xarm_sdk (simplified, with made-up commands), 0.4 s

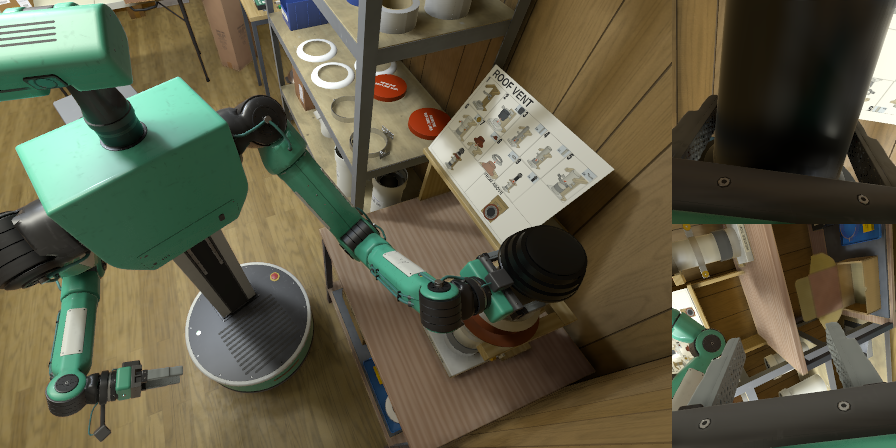R 287 -219 922, 38 81 -44, -22 -38 -90, 68. L 688 452 1191, 33 93 -15, -94 34 0, 99. Base. Camera 665 -17 1813, -43 35 -83, 65 76 -1
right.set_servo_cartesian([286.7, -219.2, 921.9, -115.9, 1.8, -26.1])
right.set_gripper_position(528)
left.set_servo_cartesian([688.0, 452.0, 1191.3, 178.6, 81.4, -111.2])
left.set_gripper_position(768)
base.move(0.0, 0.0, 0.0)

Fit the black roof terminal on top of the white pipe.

right.set_servo_cartesian([286.5, -219.3, 922.0, -115.9, 1.8, -26.1])
left.set_servo_cartesian([687.9, 452.3, 1157.8, 178.9, 81.6, -110.8])
left.set_gripper_position(691)
